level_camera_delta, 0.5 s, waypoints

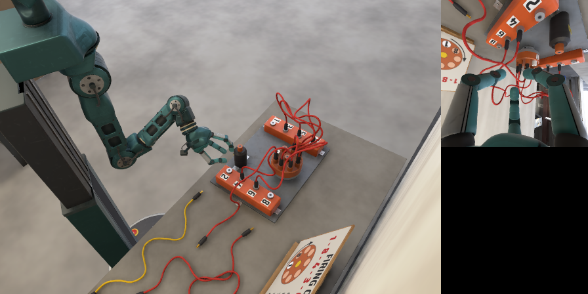R -56 950 759, 73 68 -6, 31 -25 92, 36, tips 0 -26 153, 23 13 153, -23 13 153. Base. Camera 1180, -6 77 64, 100 8 0

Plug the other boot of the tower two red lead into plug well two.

R465520444457476551500t500500500i500499500m500501500
